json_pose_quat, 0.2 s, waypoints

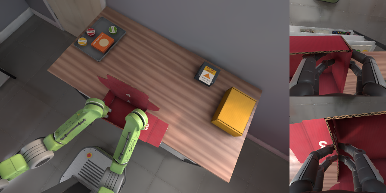R 552 -123 46, 14 0 -99, -2 100 0, 0, tips 18 -6 146, 18 6 146, -18 7 146, -18 -6 146. L 497 100 35, 14 16 -98, -9 98 15, 20, tips 18 20 144, 18 -16 144, -18 -14 143, -18 20 144. Base. Camera 422 -170 947, 29 11 -95, 53 -84 7
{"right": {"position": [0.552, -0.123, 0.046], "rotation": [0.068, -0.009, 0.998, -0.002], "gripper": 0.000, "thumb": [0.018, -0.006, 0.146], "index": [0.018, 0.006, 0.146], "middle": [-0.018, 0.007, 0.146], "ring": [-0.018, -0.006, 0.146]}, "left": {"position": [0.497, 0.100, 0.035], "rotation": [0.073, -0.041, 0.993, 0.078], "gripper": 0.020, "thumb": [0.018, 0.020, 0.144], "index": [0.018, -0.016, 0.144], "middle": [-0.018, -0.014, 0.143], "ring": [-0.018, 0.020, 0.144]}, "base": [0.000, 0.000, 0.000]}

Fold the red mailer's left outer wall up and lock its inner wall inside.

{"right": {"position": [0.552, -0.123, 0.044], "rotation": [0.065, -0.008, 0.998, -0.001], "thumb": [0.019, 0.021, 0.129], "index": [0.016, -0.030, 0.121], "middle": [-0.020, -0.026, 0.124], "ring": [-0.020, 0.028, 0.123]}, "left": {"position": [0.495, 0.105, 0.028], "rotation": [0.068, -0.042, 0.996, 0.026], "gripper": 0.000, "thumb": [0.018, 0.008, 0.140], "index": [0.018, 0.003, 0.135], "middle": [-0.018, 0.003, 0.135], "ring": [-0.018, -0.005, 0.134]}}
